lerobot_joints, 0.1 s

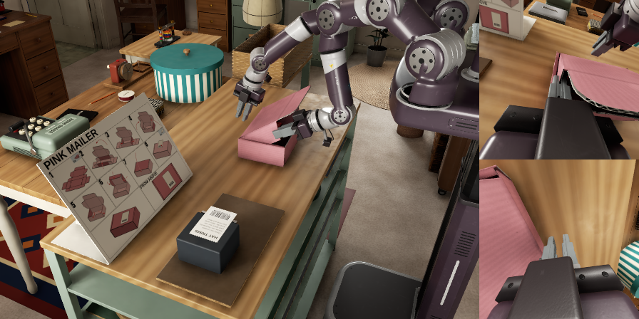R joints -20 79 14 36 -7 35 -62, 635 4 952, 28 3 -96, 96 -6 27, 16. L joints -24 57 41 102 24 -79 12, 461 110 978, 87 5 -49, 8 -100 3, 2. Torso joints 903. Base. Camera 57 1255 1689, 35 -75 -56, -91 -42 0
{"right_j1.pos": -20.0, "right_j2.pos": 79.1, "right_j3.pos": 14.4, "right_j4.pos": 35.7, "right_j5.pos": -6.8, "right_j6.pos": 35.3, "right_j7.pos": -61.9, "right_grip.pos": 17, "left_j1.pos": -24.1, "left_j2.pos": 57.3, "left_j3.pos": 41.1, "left_j4.pos": 102.1, "left_j5.pos": 24.1, "left_j6.pos": -79.0, "left_j7.pos": 11.6, "left_grip.pos": 2, "t1.pos": 902.7, "forward.pos": 0.0, "left.pos": 0.0, "turn_left.pos": 0.0}

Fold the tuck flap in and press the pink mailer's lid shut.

{"right_j1.pos": -21.0, "right_j2.pos": 92.1, "right_j3.pos": 7.3, "right_j4.pos": 26.6, "right_j5.pos": -7.5, "right_j6.pos": 39.1, "right_j7.pos": -66.4, "right_grip.pos": 17, "left_j1.pos": -23.9, "left_j2.pos": 57.3, "left_j3.pos": 41.1, "left_j4.pos": 102.0, "left_j5.pos": 23.9, "left_j6.pos": -78.8, "left_j7.pos": 11.7, "left_grip.pos": 0, "t1.pos": 902.8, "forward.pos": -0.1, "left.pos": 0.0, "turn_left.pos": 0.0}
